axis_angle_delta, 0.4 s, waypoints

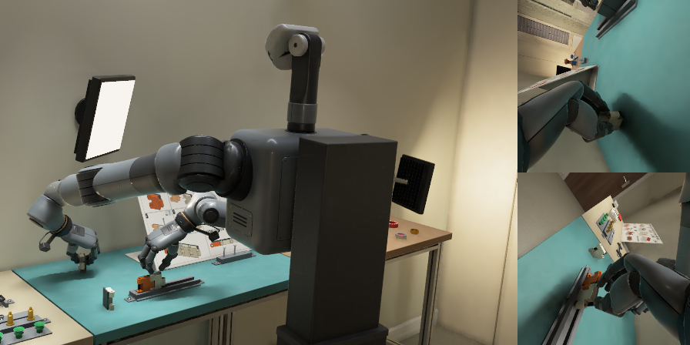R 471 146 918, 37 8 -93, -7 100 6, 19, tips 17 28 123, 25 63 124, 6 65 124, -13 40 67. L 709 277 881, 54 -15 -83, 28 96 1, 13, tips 17 -31 124, 25 -62 124, 6 -59 125, -14 -43 57. Camera -1004 782 1504, 82 -53 -19, -53 -84 6

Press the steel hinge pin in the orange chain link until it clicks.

right position: 0.1 -0.2 1.6; rotation: -0.95 0.31 -0.09 1.0; gripper: 2.5; thumb: 0.0 0.0 0.0; index: 0.1 0.9 0.2; middle: 0.0 0.1 0.0; ring: 0.0 0.0 0.0
left position: -1.6 0.6 3.0; rotation: 0.20 0.60 0.77 7.0; gripper: 0.0; thumb: 0.1 -0.9 -0.3; index: 0.0 0.3 -0.1; middle: 0.0 0.5 -0.2; ring: 0.0 0.0 0.0
